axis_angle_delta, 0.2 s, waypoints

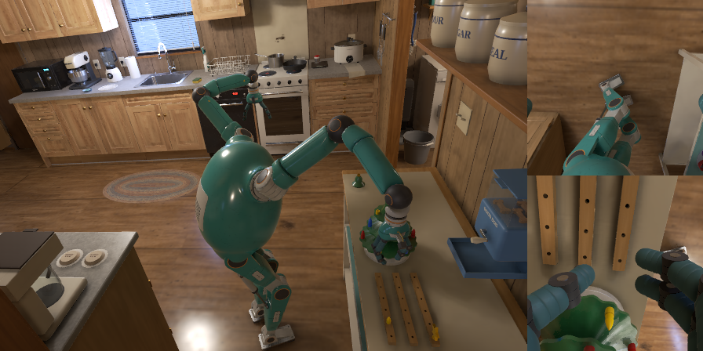R 306 -616 174, -2 -1 -100, -96 27 2, 31, tips 0 -24 145, 12 23 147, -12 23 147. L 237 525 270, 0 0 -100, 89 -46 0, 126, tips 0 75 145, 12 -74 147, -12 -74 147. Base. Camera -233 -1244 1000, 22 82 -53, 94 -32 -12

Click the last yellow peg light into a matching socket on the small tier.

right position: -2.5 -3.6 -3.1; rotation: 0.00 -0.08 1.00 5.5; gripper: 3.1; thumb: 0.0 0.1 -0.1; index: 0.0 0.1 0.0; middle: 0.0 0.0 0.0
left position: 0.0 0.0 0.1; rotation: -0.94 -0.09 -0.32 0.4
base: 0.0 0.0 0.0
